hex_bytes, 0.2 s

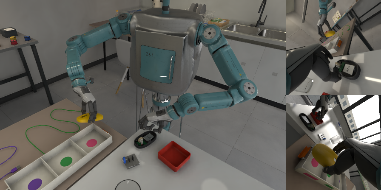R -238 555 643, -9 93 -37, 67 -22 -71, 59, tips 16 10 125, 21 84 125, 4 84 125. L 33 618 619, -29 95 -7, 95 30 5, 20, tips 16 -22 106, 17 -71 107, 6 -44 74. Base. Camera 682, 1 56 83, 100 -1 0

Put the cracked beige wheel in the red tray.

8037FE7FA8008008008A67EC7FF8018008008008008008007BE7D082C7EA8AB670C7F800800800800800800800800800800800800
